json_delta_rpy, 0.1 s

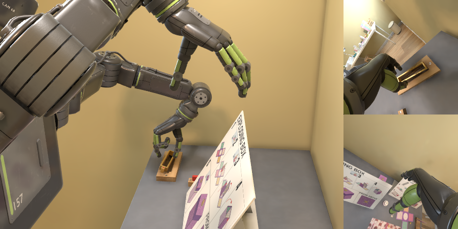R 419 81 1259, 0 0 -100, 100 0 0, 96, tips 15 -12 123, 21 106 124, 4 106 125, -13 107 122, -28 104 102. L 238 588 857, 1 -16 -99, 100 1 1, 22, tips 15 -21 124, 15 -72 126, 7 -44 75, -10 -40 66, -21 -39 60. Base. Camera 494 -648 1504, -17 91 -38, 98 18 -2

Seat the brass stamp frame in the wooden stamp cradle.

{"left": {"position": {"x": 0.1, "y": -0.1, "z": -1.8}, "grip": 0.22}}
